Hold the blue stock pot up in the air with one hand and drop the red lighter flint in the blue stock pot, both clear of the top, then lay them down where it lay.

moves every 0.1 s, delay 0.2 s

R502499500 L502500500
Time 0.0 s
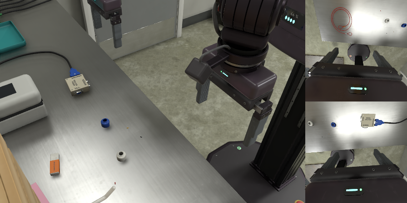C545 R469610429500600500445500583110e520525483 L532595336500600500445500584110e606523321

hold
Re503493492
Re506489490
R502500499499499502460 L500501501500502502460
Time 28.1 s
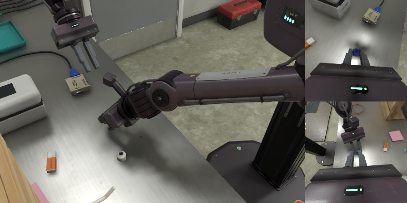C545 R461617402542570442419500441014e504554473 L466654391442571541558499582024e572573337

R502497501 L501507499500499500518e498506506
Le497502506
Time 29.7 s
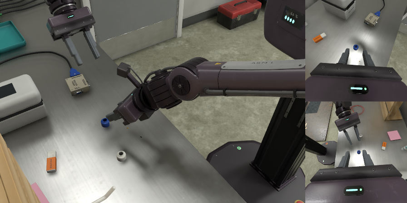C545 R459614404542570443419500441040e505551472 L476640384440571537552500585042e579561325

L506491497e503495498
hold
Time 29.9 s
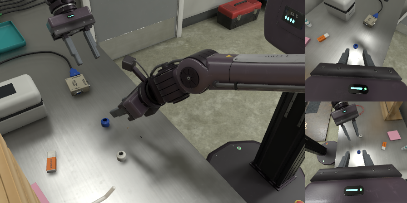C545 R459614404542570443419500441040e505551472 L479635382440571537553500585042e582557322

hold
hold
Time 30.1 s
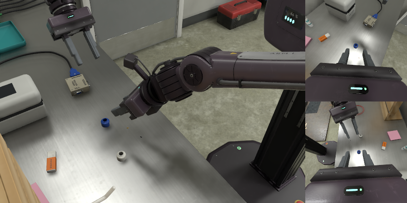C545 R459614404542570443419500441040e505551472 L480633382440571537553500585042e583556321

hold
hold
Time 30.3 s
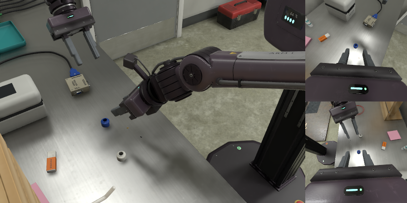C545 R459614404542570443419500441040e505551472 L480633382440571537553500585042e583555321

hold
hold
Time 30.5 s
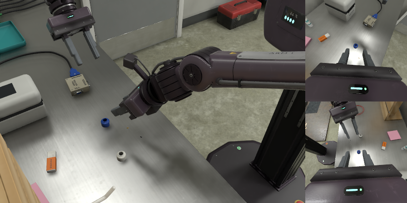C545 R459614404542570443419500441040e505551472 L480633382440571537553500585042e583555321

hold
hold
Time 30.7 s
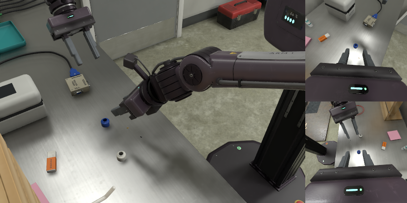C545 R459614404542570443419500441040e505551472 L480633382440571537553500585042e583555321

hold
hold
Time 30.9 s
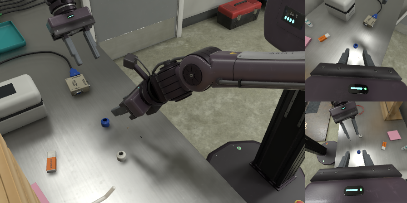C545 R459614404542570443419500441040e505551472 L480633382440571537553500585042e583555321

done
